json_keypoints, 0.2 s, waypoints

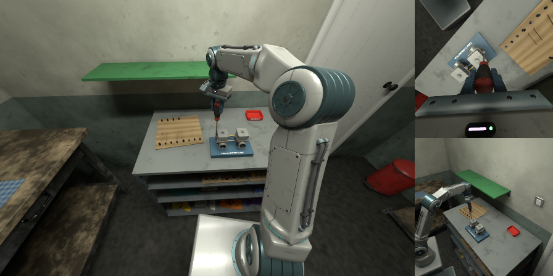R 554 188 296, 5 -3 -100, 43 90 0, 31. Camera 3 161 672, 69 9 -72, 13 -99 0
{"arm": {"points": [548.2, 191.1, 415.8, 542.9, 164.7, 296.1, 565.1, 211.0, 295.9]}}

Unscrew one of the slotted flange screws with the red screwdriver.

{"arm": {"points": [552.0, 195.4, 415.5, 538.3, 177.3, 295.7, 572.8, 202.3, 295.6]}}
